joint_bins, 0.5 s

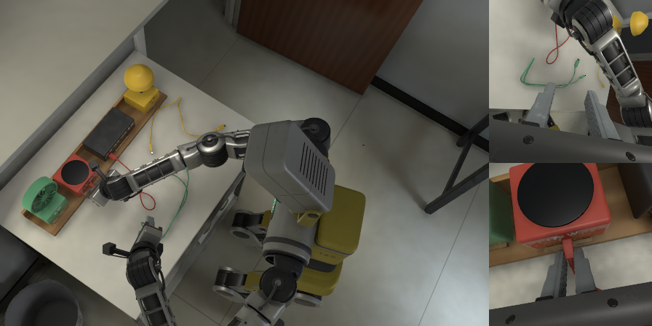R joints 74 -15 -81 28 -140 67 -113, 654 25 37, 54 -15 -83, -27 -96 0, 11. L joints 79 67 -61 117 -70 66 -138, 423 157 257, 26 -66 -70, -22 -75 63, 40. Torso joints 330. Base. Camera 214 473 1516, 0 -42 -91, -96 -27 12

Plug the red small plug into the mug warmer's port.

127 136 126 146 126 135 136 0 128 129 128 129 128 128 129 92 128 128 128 128
